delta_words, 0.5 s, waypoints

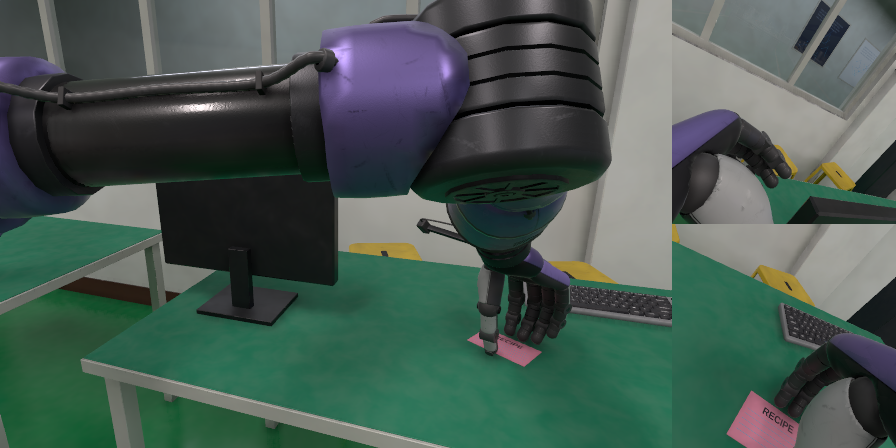R 351 488 809, 0 100 0, 75 1 66, 70, tips 26 34 218, 37 130 219, 7 130 219, -22 131 213, -48 135 191. L -495 135 1078, 88 39 -27, -30 0 -95, 90, tips 26 -24 218, 37 -140 219, 7 -140 219, -22 -142 213, -48 -145 191. Camera 1264, 0 29 96, 100 0 0

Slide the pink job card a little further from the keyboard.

R down 3 away 1 tipaway 0 close 1t500500500i500500500l500500500 L right 0 close 1t500500500i500500500m500499500r500500500l500500500
